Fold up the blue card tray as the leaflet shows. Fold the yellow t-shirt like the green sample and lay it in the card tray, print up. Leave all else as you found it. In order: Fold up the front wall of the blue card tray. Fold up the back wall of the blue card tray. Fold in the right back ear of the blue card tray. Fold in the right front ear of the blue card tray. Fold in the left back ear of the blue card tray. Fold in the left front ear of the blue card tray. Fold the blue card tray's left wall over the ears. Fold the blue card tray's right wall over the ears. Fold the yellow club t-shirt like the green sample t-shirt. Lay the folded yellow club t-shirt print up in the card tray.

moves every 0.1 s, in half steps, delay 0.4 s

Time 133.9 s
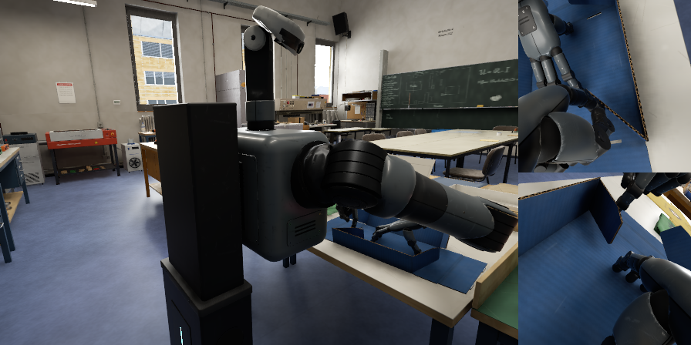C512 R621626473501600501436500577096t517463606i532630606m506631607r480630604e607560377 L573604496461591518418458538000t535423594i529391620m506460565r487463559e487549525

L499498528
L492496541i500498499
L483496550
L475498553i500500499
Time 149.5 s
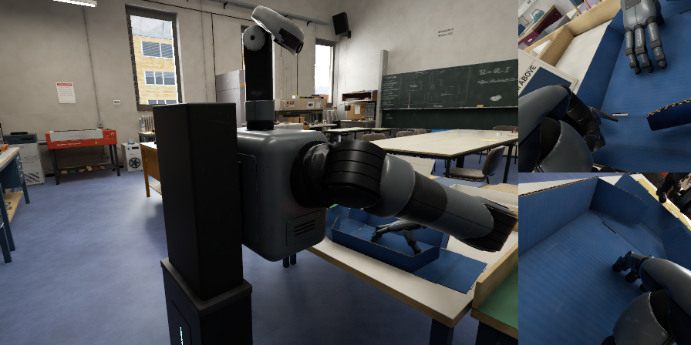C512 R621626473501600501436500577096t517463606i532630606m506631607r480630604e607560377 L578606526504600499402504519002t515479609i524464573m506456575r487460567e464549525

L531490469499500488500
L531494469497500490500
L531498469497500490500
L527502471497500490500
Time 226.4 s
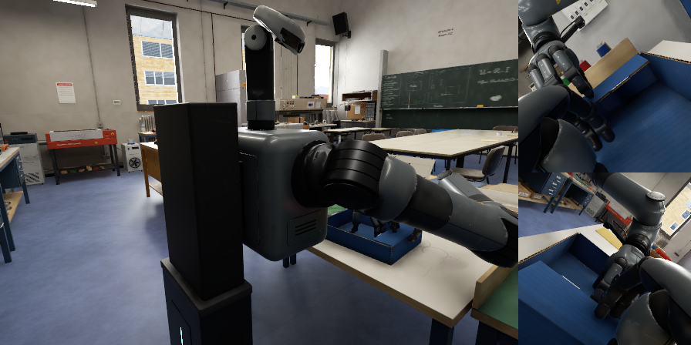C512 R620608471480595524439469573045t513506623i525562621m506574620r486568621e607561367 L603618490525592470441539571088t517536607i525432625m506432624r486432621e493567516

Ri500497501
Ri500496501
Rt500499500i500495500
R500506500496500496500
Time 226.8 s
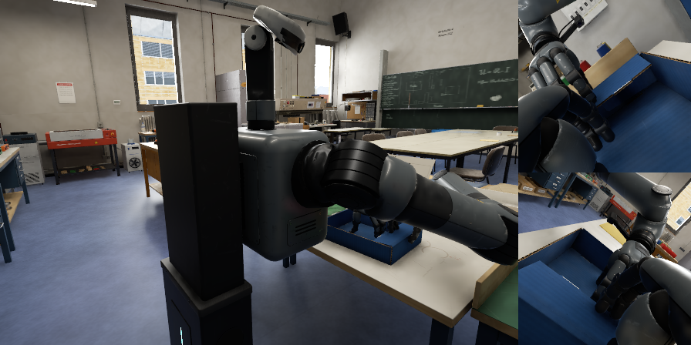C512 R620609471482596522438472574049t513506623i526570625m506572619r486568621e608560368 L603618490525592470441539571088t517536606i525432625m506432624r486432621e493567516

R498512502489500491500
R498516504482500486500
R498516504480500484500t500502499i500505499
R498516504482500484500i501507499
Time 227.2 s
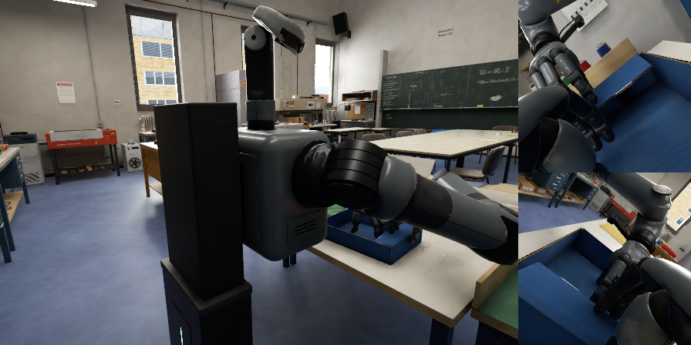C512 R620609471482596521438472574048t513505624i525568626m506572619r486568621e608561367 L603618490525592470441539571088t517536607i525432625m506432624r486432621e493567516

R498516504484500486500
R498514502487500489500i501505499e505484514
Rt501502500i500500499
Rt501502501i500496500r500500499
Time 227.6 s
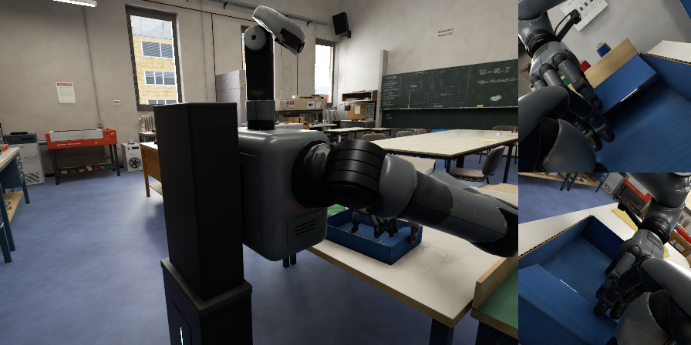C512 R620611472491599510436487576048t513506623i525568625m506572619r486568621e609558370 L603618490525592470441539571088t517536607i525432625m506432624r486432621e493567516

Rt501503501
Rt501505501i500494501
Ri499491500
Rt500504501i499491500m500492502r501494501
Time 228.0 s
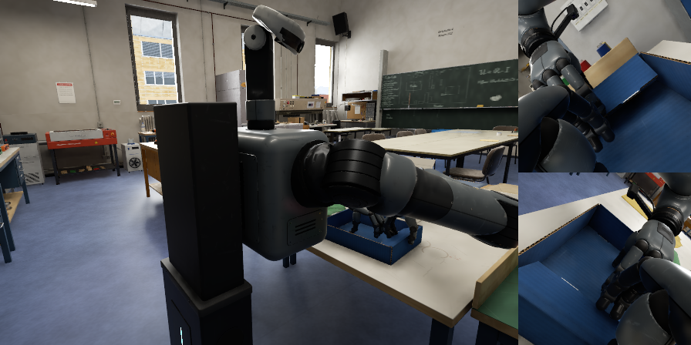C512 R620613472497600504436496577049t513506623i526573624m506572619r485568621e610555372 L603618490525592470441539571087t517536607i525432625m506434624r486432621e493567516

Rt500503501i499492501r501492501
R502506500498498498500t500501500i499492500m500492502r501492501
R502506500t500499500i499492500m500492501r501492499
Rt500497499i499489498m500492501r501489498
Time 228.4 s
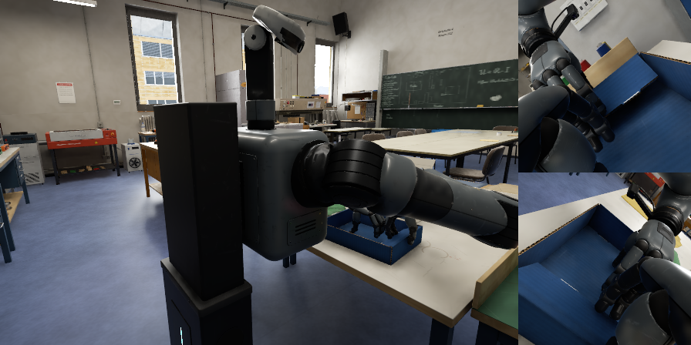C512 R620613472497600504436495577047t514507624i526570626m506571619r486568620e610555372 L603618490525592470441539571087t517536607i525432625m506434624r486432621e493567516

Rt499497499m500492501r501489497
Ri499492498m500492500r501491497
hold
Rt501508500i500495499m500500501r499511502
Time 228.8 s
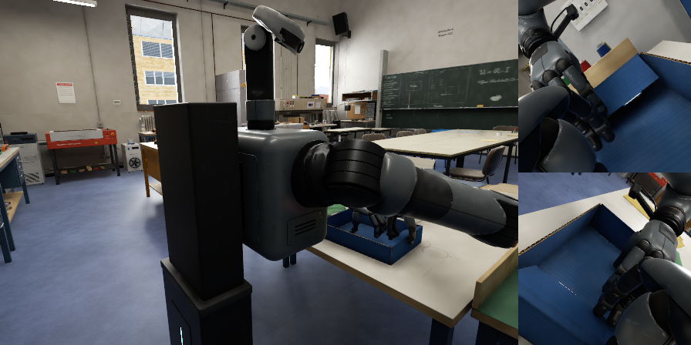C512 R619613472498600503435496576042t513505624i525564627m506562622r486559621e610555372 L603618490525592470441539571088t517536607i525432625m506432624r486432621e493567516

Rt502512500i500496499m500501502r499511502
Rt502514500m500502502r499512503
Rt502512501r500501501
Rt501510502r500498500
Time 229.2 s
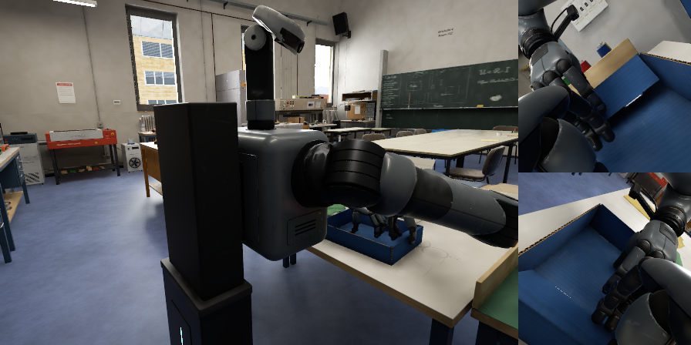C512 R619613472498600503435496576038t513502623i524556625m506557624r487550619e609555372 L603618490525592470441539570087t517535607i525432625m506432624r486432621e493567516

R500504502t502511502m500499499r500496499
hold
R500510504498500500500
R498516504498500498500t500497498m500497498
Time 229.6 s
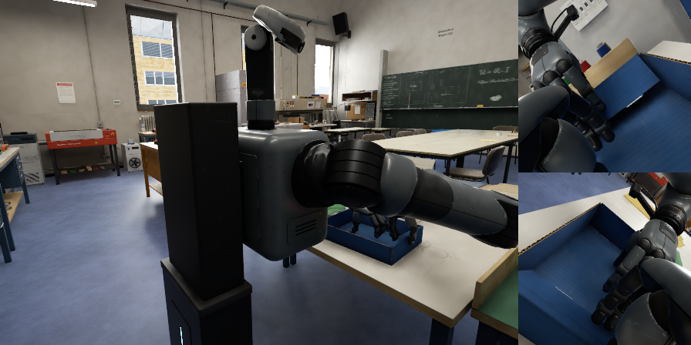C512 R620613472498600503435497576033t514507623i524556625m506559626r486561622e610555372 L603618490525592470441539571088t517536607i525432625m506432624r486432621e493567516

R498520502496500498500m500496497
R500524500496500498500m500496497
R506522497t500503499i500501500m500499500
R507518493t500505500m500502502
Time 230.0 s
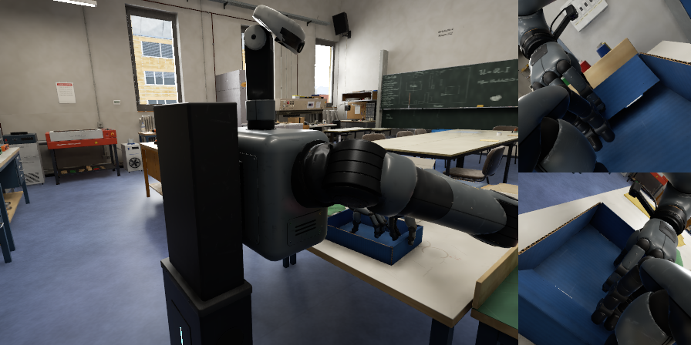C512 R620613472499600502436498576033t514507625i524556625m506559625r486558621e610555373 L603618490525592470441539571088t517536607i525432625m506432624r486432621e493567516

R509516491498502498500t500504500 L502508498496500498500
R511516491
R511516491496500496500
R511514489
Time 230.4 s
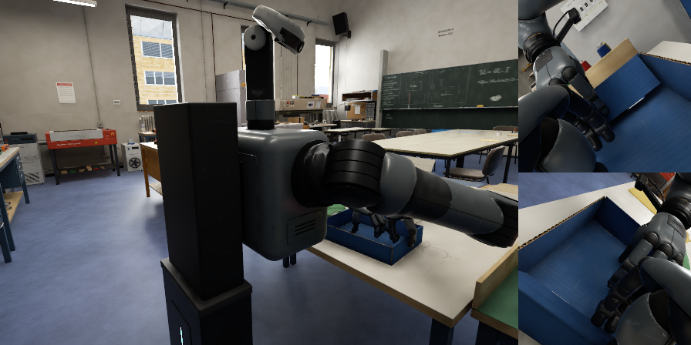C512 R620616472500600500435500576032t514505623i524552624m506555623r486558621e609556374 L603618490525592470441539571087t517535607i525432625m506432624r486432621e493567516

R511510489496500496500
R511510489496500496500
hold
hold
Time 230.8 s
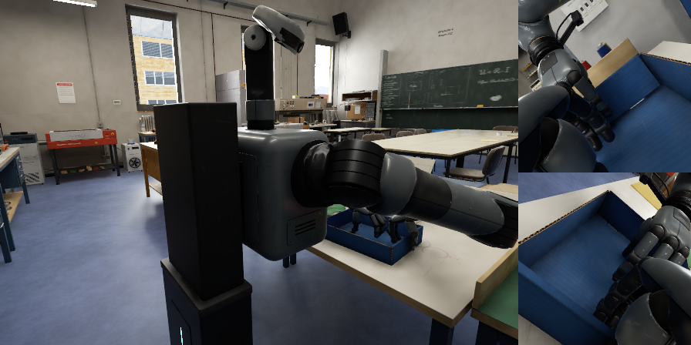C512 R621618470501600498436502577031t514508623i524554624m506557625r486558621e609556373 L603618490525592470441539570087t517536607i525432625m506432624r486432621e493567516

Rt502514501i500501500m500501500r501492497
Rt503520502r501489494
Rt503520501i499491496m500487492
R508506495t503520500m500486492r501488493
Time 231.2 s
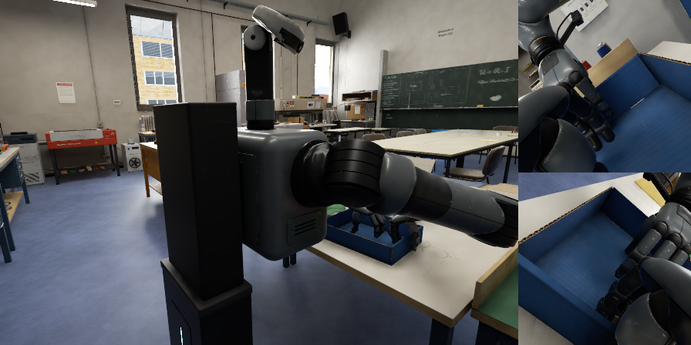C512 R622618469503600497435505576033t514508623i524557625m506558625r486558621e609556373 L603618490525592470441539570087t517535607i525432625m506432624r486432621e493567516

Rt504524497m500488494r501486492
Rt505528495r501487492
Rt506534492m500491496r501487491
hold
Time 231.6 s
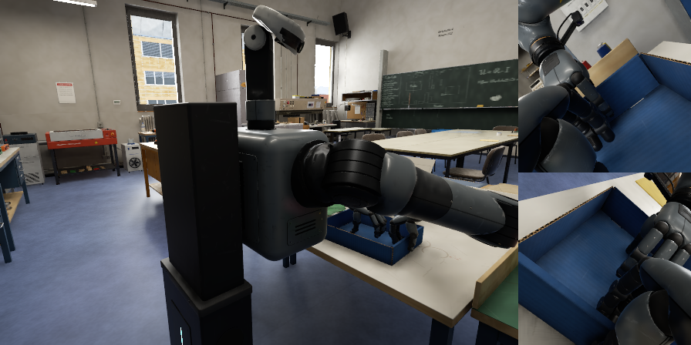C512 R622618469503600496435505576020t515520625i524556624m506556623r487553618e609556373 L603618490525592470441539570087t517535607i525432625m506432624r486432621e493567516

Rt505535491i499492496
hold
L500508500
R504508500
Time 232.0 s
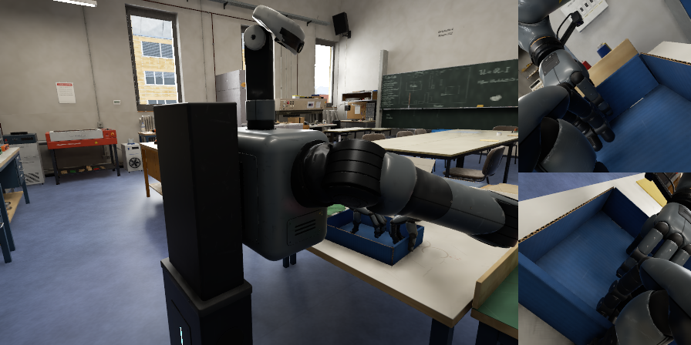C512 R622618469504600496435505576018t516520626i524555624m506555623r487552617e609556373 L603618490525592470441539570087t517535608i525432625m506432624r486432621e493567516

hold
R504506498
R504504498
R504502500
R504500500
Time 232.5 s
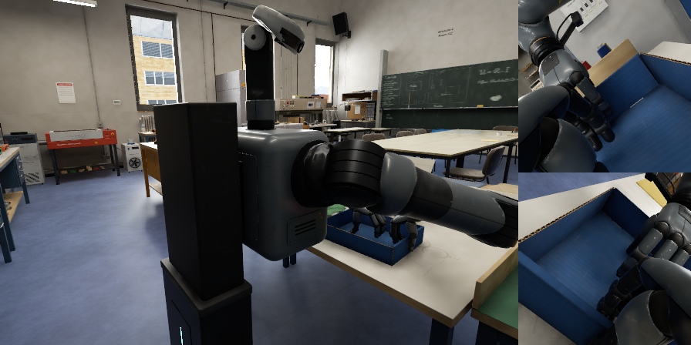C512 R622618469503600497435505575017t516521626i524555623m506555623r487552617e609556373 L603618490525592470441539571086t517535608i525432625m506432624r486432621e493567516

hold
R506500497
hold
hold
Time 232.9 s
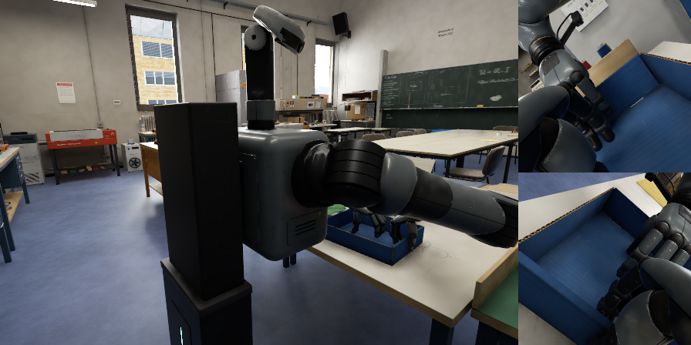C512 R622618469503600496435505575017t516521626i524555623m506555623r487552617e609556373 L603618490525592470441539570086t517535608i525432625m506432624r486432621e493567516

L500508498
hold
L500508498
hold
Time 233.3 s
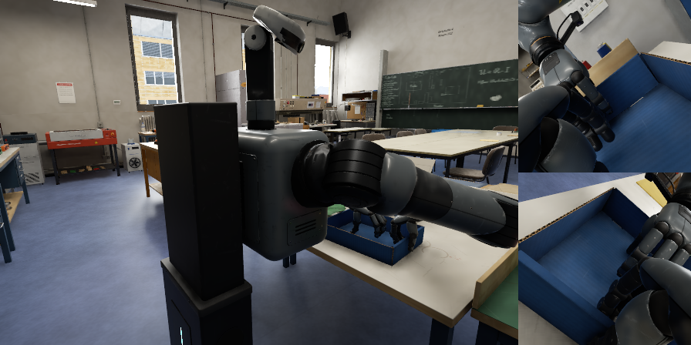C512 R623618468503600496435505575016t516522626i524555623m506554623r487551617e609556373 L603618490525592470441539570086t517534608i525432625m506432624r486432621e493567516

hold
R502498502
hold
Rr501492496
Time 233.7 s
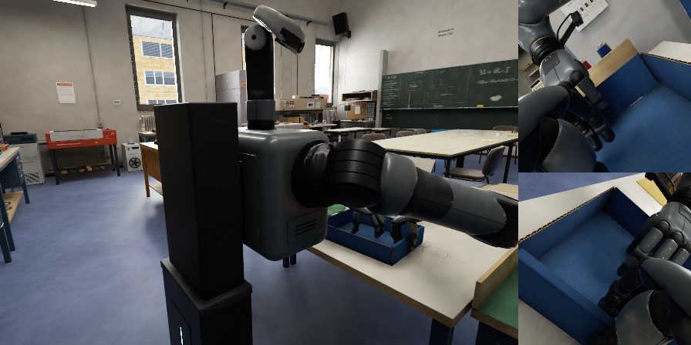C512 R623618468503600496435505576014t516524626i524554623m506554623r487551616e609555373 L603618490525592470441539570086t517535608i525432625m506432624r486432621e493567516

Rt506536488i499492496r501488494
Rt506538486 L498508500
Ri499490495m500490493r501487491
Rt507538485i499485492m500486491
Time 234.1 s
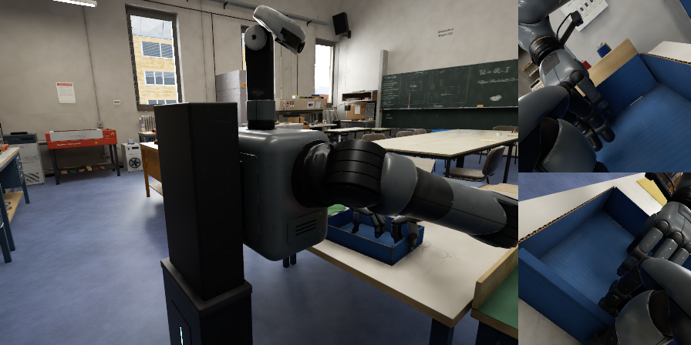C512 R623618468503600496435505576012t516525626i524554623m506553622r487551616e609555373 L603618490525592470441539570087t517535608i525432625m506432624r486432621e493567516

hold
R498500504
Rt505533487i499489495m500491494r501489493
Ri499490495
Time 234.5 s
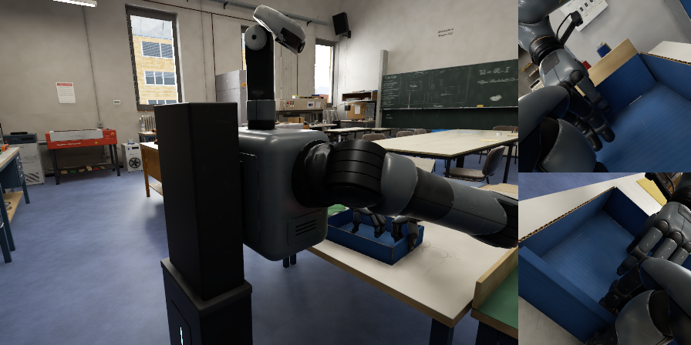C512 R623618468504600496435505576009t517527625i524553622m506552622r487550616e609555372 L603618490525592470441539571087t517535607i525432625m506432624r486432621e493567516

Rt505534486r501489492
hold
R500498502 L502508496
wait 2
R500498502502502502500
R500496502507502505500
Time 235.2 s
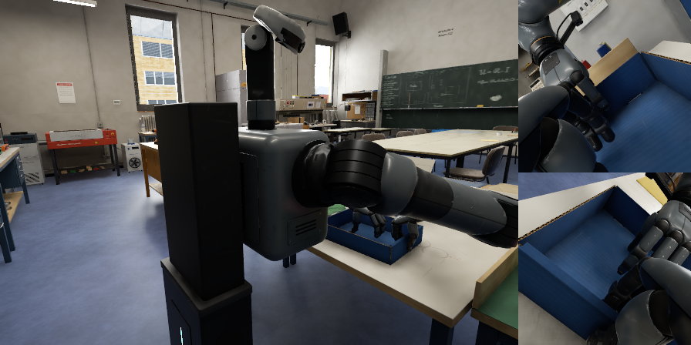C512 R623618468504600496435506576003t517530625i524550621m506549620r487548614e609555373 L603618490525592470441539571088t517536607i525432625m506432624r486432621e493567516

R500496500513502511500
R502496500518502514500
R504494500518502514500
R502496500511504509500
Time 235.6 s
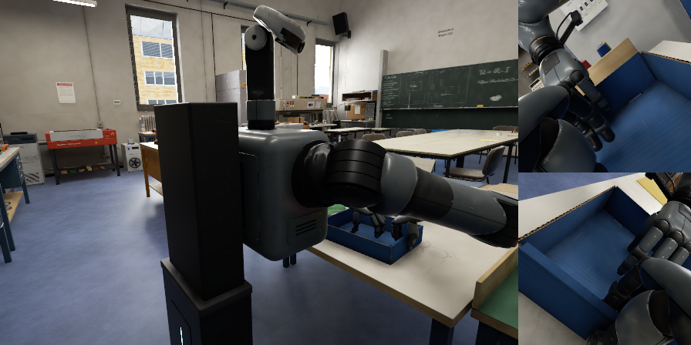C512 R623618468503600496435505576003t517530625i524550621m506549620r487548614e609555373 L603618490525592470441539571088t517536606i525432625m506432624r486432621e493567516

hold
hold
R498502504495502494500
R498506504489502489500
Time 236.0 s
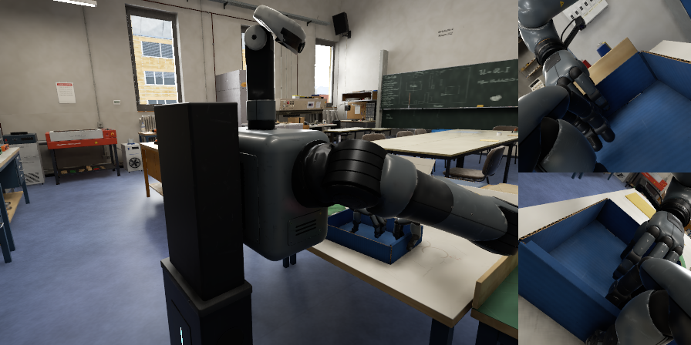C512 R623618468495600505435492575004t517530625i524550621m506549620r487549614e609558370 L603618490525592470441539571088t517537606i525432625m506432624r486432621e493567516

R497506506484502486500
R497508506482502486500
R496510504482502486500
R497512506484502486500 L500506498
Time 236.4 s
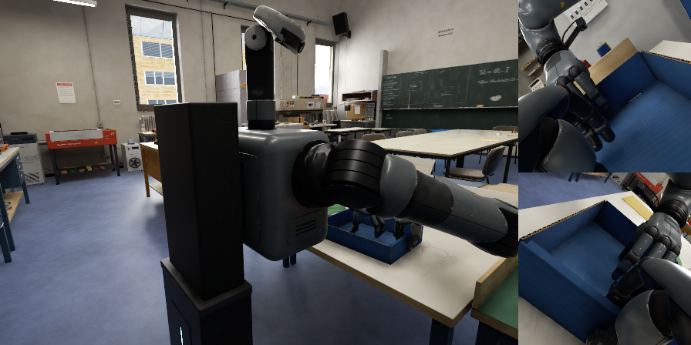C512 R623618468494600506435492576004t517530624i524550621m506550620r487549615e609558370 L603618490525592470441539571088t517537606i525432625m506432624r486432621e493567516

R498512504491502491500
hold
hold
Rt496492499i501511503m500512504r499513506
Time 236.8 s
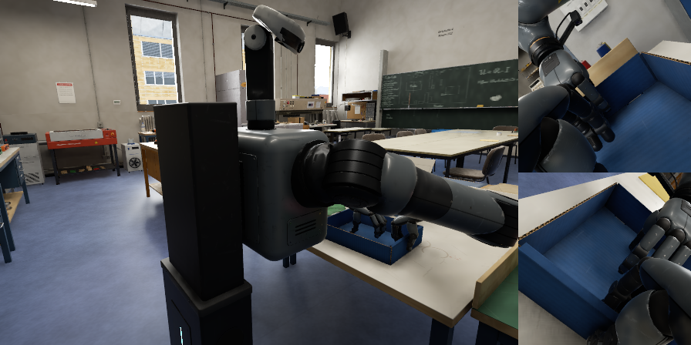C512 R623619468506600492435510576003t517530624i524549620m506549619r487547613e609555374 L603618490525592470441539571088t517537606i525432625m506432624r486432621e493567516

Rt494477498i501510502r499514507
Rt493473498i501510502m500512504r499514507
Rt496480499i501511502m500512503r499513503
Rt499495499i501512502m500510502r499511501
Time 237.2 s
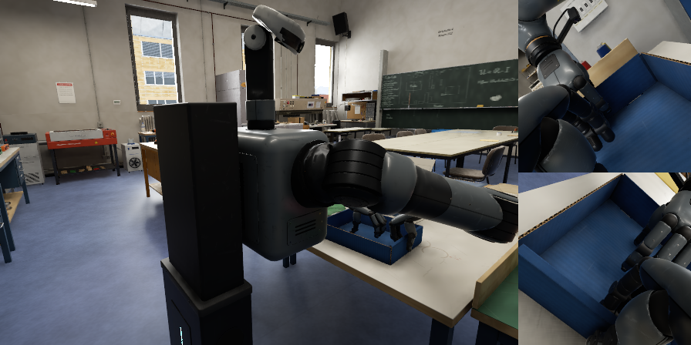C512 R623619468510599488436515575003t517529625i524549620m506548619r487547613e609554375 L603618490525592470441539571088t516536606i525432625m506432624r486432621e493567516

Rt501506500i501508502m500506501r499507500
Rt501508500i500503501r500502500
Rt501506500r500499500
Rt500504500
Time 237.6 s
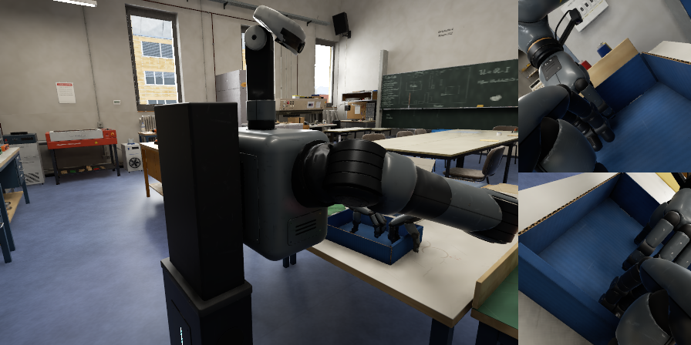C512 R623620469510599488436515576036t511507623i525559622m506561623r486561620e609555375 L603618490525592470441539570088t517536607i525432625m506432624r486432621e493567516

hold
hold
hold
hold
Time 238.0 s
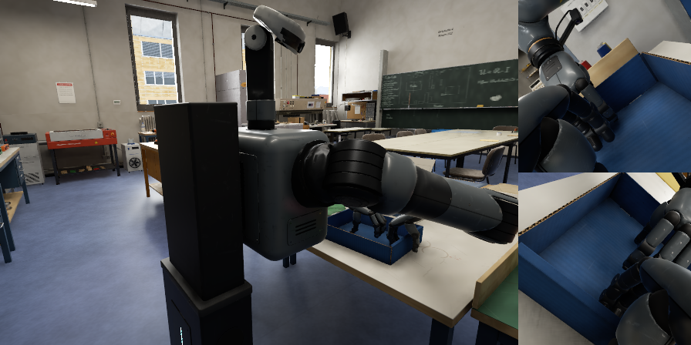C512 R623620469510599488437515576040t512512623i525568625m506568624r485569621e609555375 L603618490525592470441539570088t517536607i525432625m506432624r486432621e493567516

R500500498
R498500498
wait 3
R502492500e504490500 L500496496
R502480500 L500482496
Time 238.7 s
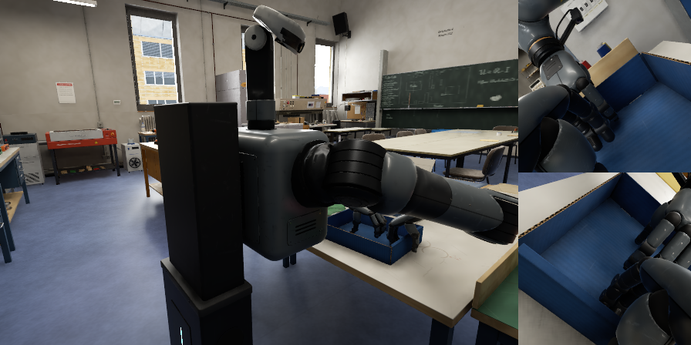C512 R623620468510599488437515576039t512513623i525568625m506568624r486568621e609555375 L603618490525592470441539571088t517536607i525432625m506432624r486432621e493567516

R500472500 L502468496
R500468500 L500456500
R500464500502500502500 L500442500500494500500
R500458498505498506500 L500432500502490502500
R504452496509498507500 L498428496502488504500e482462522
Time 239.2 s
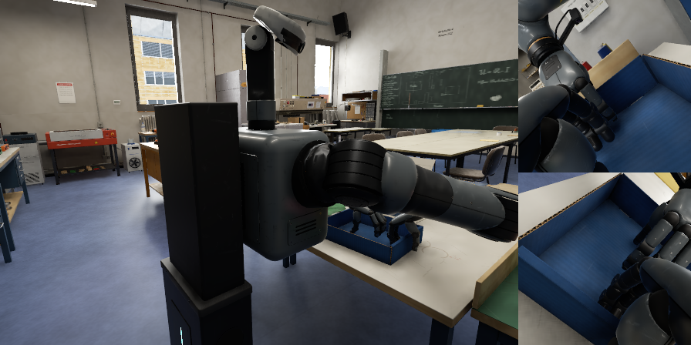C512 R623618468510599488437515576039t512513623i525568625m506568624r486568621e610553374 L603616490525592469441540570086t517535608i525432625m506432624r486432621e492567517

R507450493511500509500 L496432496502486504500e480458522
R507450489513502511500 L493446495502478502500e468460521
R511454487511504511500 L487464493502468500500
R516460482509512507500 L483476492502464500500
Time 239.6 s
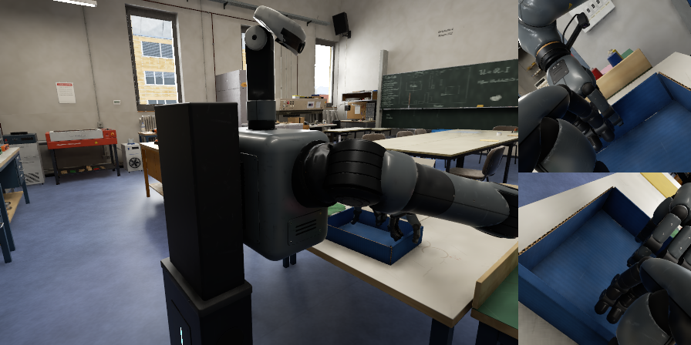C512 R623611468508599490436513576039t512513623i525568625m506568624r486568621e611551373 L603605490526592470438539568086t518534608i525432625m506432624r486432621e490562520

R520466478504520504500 L481482488500462500500
R523476471502524502500e501480454 L482486486500462498500
R529480467504526502500 L482486484500464498500
R528482465504526502500 L482486486500464500500
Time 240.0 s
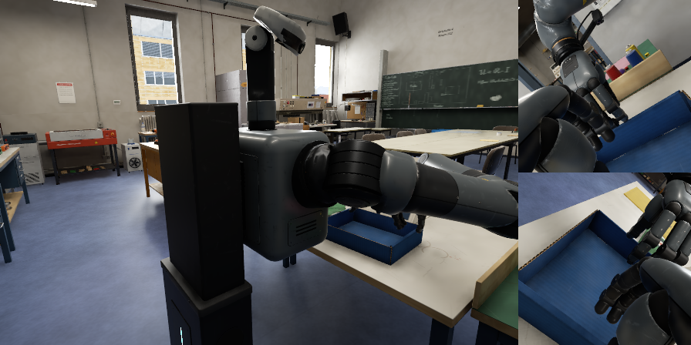C512 R624600466501600499436502577039t512513623i525568625m506568624r486568621e612549368 L602593489529593477427537557086t518534608i525432625m506432624r486432621e483554524

R529482467502526500500 L483486488500462500500
R529482467502526500500 L485486488500462498500
R529480467504526500500 L483486490500462498500
R529482467504524502500 L483488490500462500500
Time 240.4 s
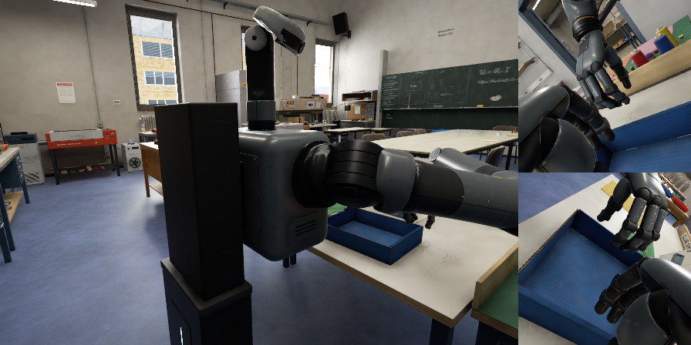C512 R629594461500600503450498587039t512513623i525568625m506568624r486568621e612545358 L598590487534593486414537536086t518534608i525432625m506432624r486432621e474551525

R529482467502524502500 L485488488502462500500
R529482469502526502500 L485486490502462500500
R529482469502526500500 L483486490500462500500
R529482467502524500500 L483486490500462500500
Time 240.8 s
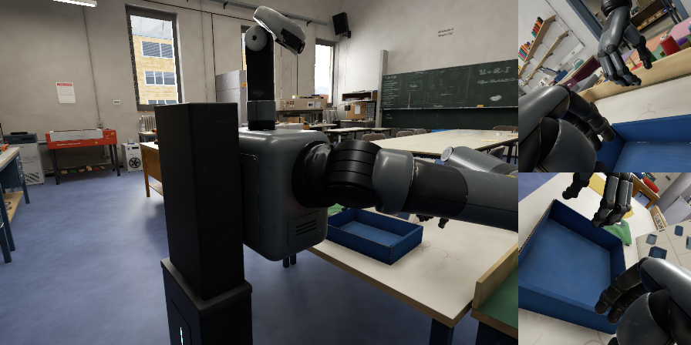C512 R635590454500600505468495595039t512513623i525568625m506568624r486568621e611542348 L594586485537593495408537510086t518534608i525432625m506432624r486432621e470563521

R529482467504524502500 L485486488502462500500
R529482467504526502500 L485486488502462502500
R529484467502526500500e484472465 L485486488502462502500
R529482467502526500500 L485488488500462502500
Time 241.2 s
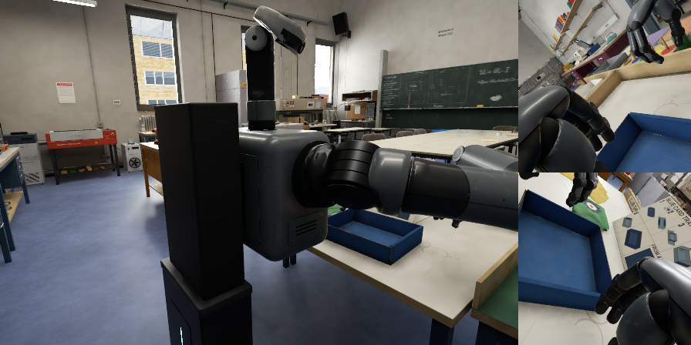C512 R642586447501600507487493599039t512513623i525568625m506568624r486568621e608539340 L591583483537593505409537484086t518534608i525432625m506432624r486432621e472572516

R527482469504526500500 L485488488500464502500
R529482467504524500500 L485488490502464502500
R529482467502524502500 L485488490502462502500
R529482467502526502500 L485488488500462502500
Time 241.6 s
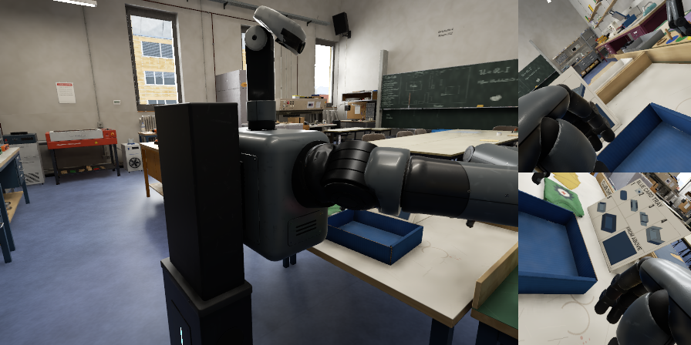C512 R648582439502599510505490599039t512513623i525568625m506568624r486568621e605534333 L587580481534593516417538459086t518534608i525432625m506432624r486432621e480579511

R527484469502524500500 L487488487500466504500e558516460
R516488482502514500500 L491494493502478504500e539514470
hold
hold
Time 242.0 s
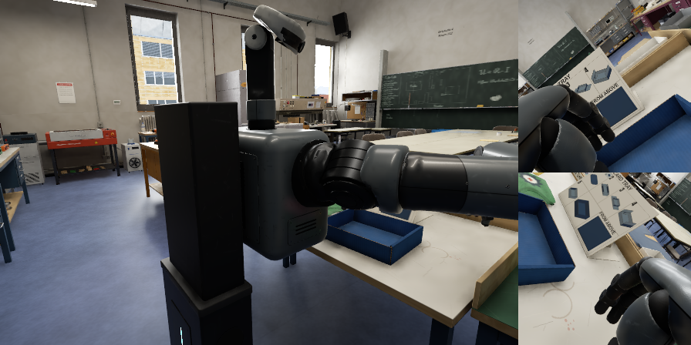C512 R653578433504599512521488597039t512513623i525568625m506568624r486568621e602529327 L584577479530593523429538441086t518534608i525432625m506432624r486432621e490582505

L500500502
hold
hold
R500500498
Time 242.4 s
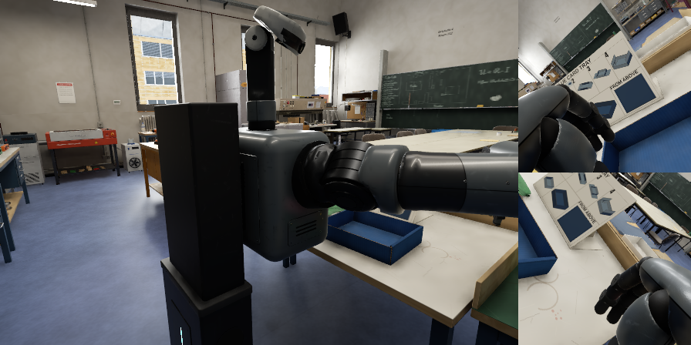C512 R658575428505599513535486593039t512513623i525568625m506568624r486568621e600527324 L581575477524593529442537427086t518534608i525432625m506432624r486432621e498585499

R500500498
L500500500
hold
hold
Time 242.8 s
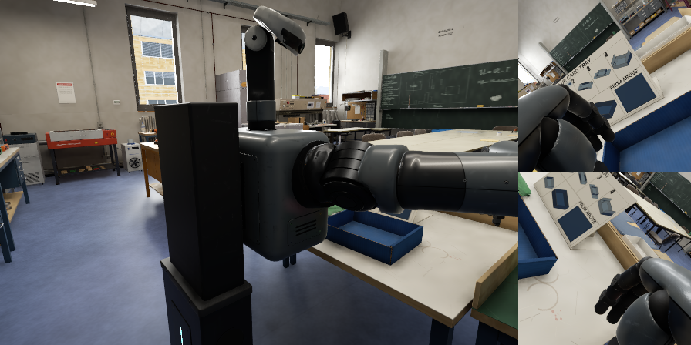C512 R658575428505599513534486593039t512513623i525568625m506568624r486568621e600527325 L581575478523593529442537427086t518534608i525432625m506432624r486432621e498585499

B500500502
B501500507
B502500514
B502500522
B503500530
R498500502 L498500502e497506492 B504500537
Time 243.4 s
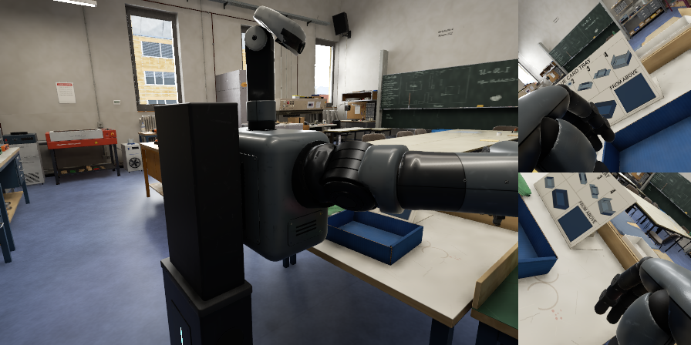C512 R658575428505599513534486593039t512513623i525568625m506568624r486568621e600527324 L581575477523593529442537427086t518534608i525432625m506432624r486432621e498585499

Le497506492 B505500543
B506500548
R500500502 B507500554
B507500560
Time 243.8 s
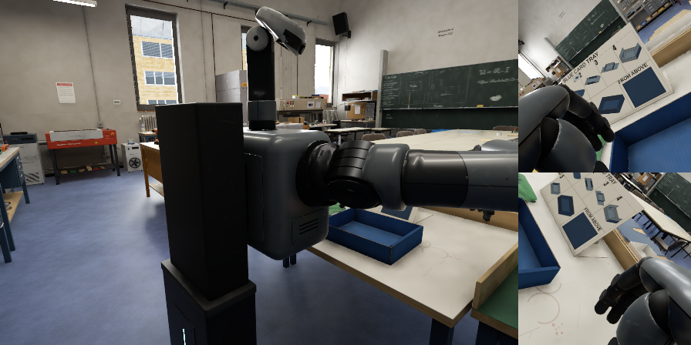C512 R657575436504599513530486594039t512513623i525568625m506568624r486568621e605527331 L578575482522593530445537425086t518534608i525432625m506432624r486432621e493585500

R498498502 L498500500 B507500565
L496500500 B508501570
B509501574
R498500502 B509501578
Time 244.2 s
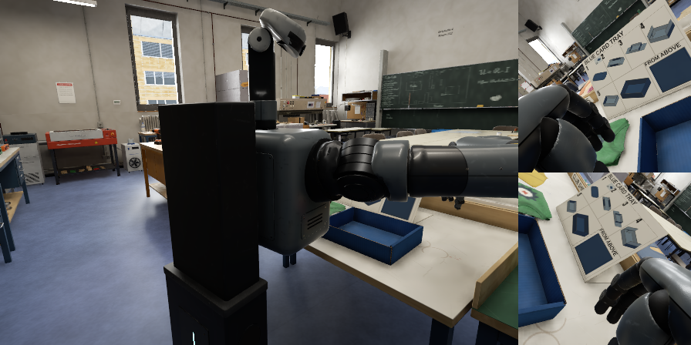C512 R651575463502599514515486598039t512513623i525568625m506568624r486568621e615527350 L566575496517593533458537417086t518534608i525432625m506432624r486432621e481586500

B509501580
B510501583
B510501584
B510501586
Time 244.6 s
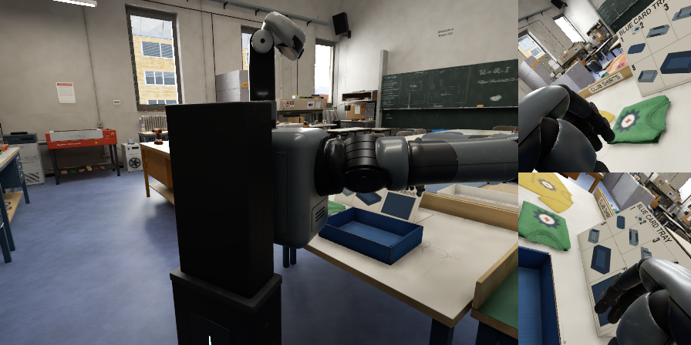C512 R637575497499599514495486599039t512513623i525568625m506568624r486568621e625527379 L547575512510593536475537411086t518534608i525432625m506432624r486432621e462586498

B510501586
B510501586
L498500500500498500500 B510501585
B509501583
